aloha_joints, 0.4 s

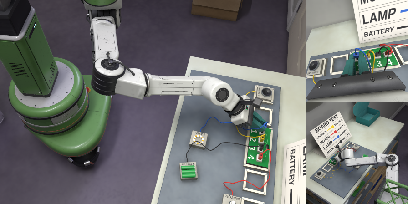R joints 81 103 -104 102 63 -32 -130, 934 -360 80, 76 -10 -64, -13 -99 -1, 15. Torso joints 212. Camera 652 -948 1075, -8 54 -84, 99 13 -2
[1.414, 1.806, -1.814, 1.773, 1.107, -0.558, -2.271, 0.16, 0.212]

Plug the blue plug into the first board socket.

[1.409, 1.783, -1.830, 1.767, 1.085, -0.552, -2.278, 0.00, 0.212]
